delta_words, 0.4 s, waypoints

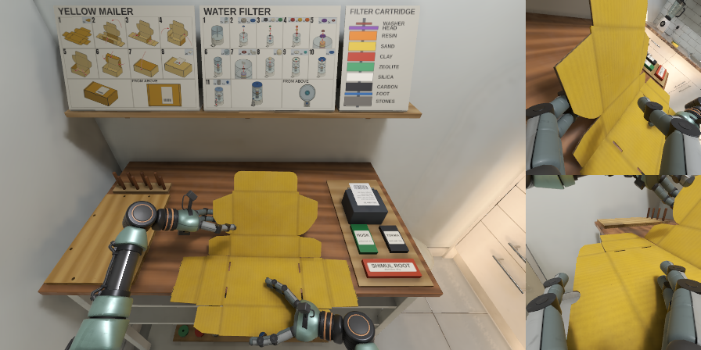R 3 685 232, -93 22 29, 29 -4 96, 126, tips 0 -74 146, 12 73 146, -12 72 147. L -116 578 442, 82 48 32, 53 -40 -75, 70, tips 0 43 146, 12 -44 146, -12 -43 146. Base. Head 0 41. Camera 1563, 0 66 75, 100 0 0

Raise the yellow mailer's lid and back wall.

R right 1 down 10 near 1 tipnear 4 ccw 1t500500500i500500500m500503498 L left 7 up 11 near 48 tipaway 17 cw 13 tipleft 5 close 2t500500500i500503500m500503500 B500500500 E503501
